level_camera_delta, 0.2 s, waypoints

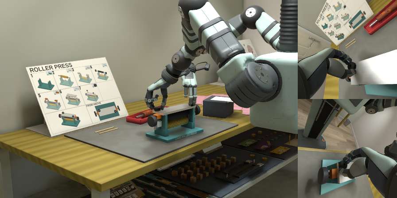R 161 363 1577, -1 100 0, -1 0 -100, 24, tips 13 21 104, 20 57 105, 5 58 105, -9 34 56. L 26 363 1503, 0 100 -1, 94 0 -34, 24, tips 12 -22 105, 20 -58 106, 5 -58 105, -8 -34 55. Base. Camera 493, 0 22 98, 100 2 0

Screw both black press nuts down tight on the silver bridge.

R501500499500520499495t500503501i500496499m500496500r500500499 L500501500500520500481t501487497i499507498m500506498r500500498 B500500500
